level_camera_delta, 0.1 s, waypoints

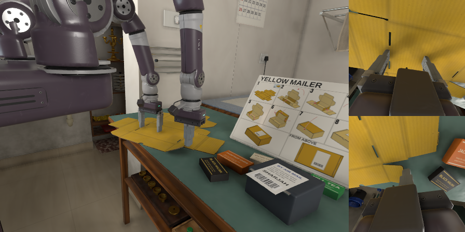R 60 285 617, 1 100 0, 86 -1 -50, 0. L -99 313 828, 0 100 0, 86 0 -51, 90. Base. Camera 328, 1 30 95, 100 -4 0

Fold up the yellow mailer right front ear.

R453467533501500500501 L499510499500501500500 B500500500
